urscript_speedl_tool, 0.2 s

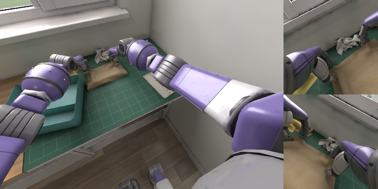R -181 474 567, -21 98 7, -60 -18 78, 35, tips 15 22 124, 21 72 126, 4 71 125, -13 72 122. L -336 473 500, 8 97 22, 36 18 -92, 36, tips 15 -21 124, 21 -72 125, 4 -72 125, -12 -72 122. Base. Head -23 56. Camera 500, 0 83 55, 100 0 0

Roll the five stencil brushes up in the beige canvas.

speedl(in_tool([0.000, 0.000, 0.000, 0.00, 0.00, 0.00]), a=5) # right
rq_move(161) # right
set_thumb([0.000, 0.000, 0.000]) # right
set_index([0.000, 0.000, 0.000]) # right
set_middle([0.000, 0.000, 0.000]) # right
set_ring([0.000, 0.000, 0.000]) # right
speedl(in_tool([0.001, -0.001, -0.005, 0.00, 0.00, 0.00]), a=5) # left
rq_move(161) # left
set_thumb([0.000, 0.000, 0.000]) # left
set_index([0.000, 0.000, 0.000]) # left
set_middle([0.000, 0.000, 0.000]) # left
set_ring([0.000, 0.000, 0.000]) # left
set_base([0.000, 0.000, 0.00])
set_head([0.00, 0.00])
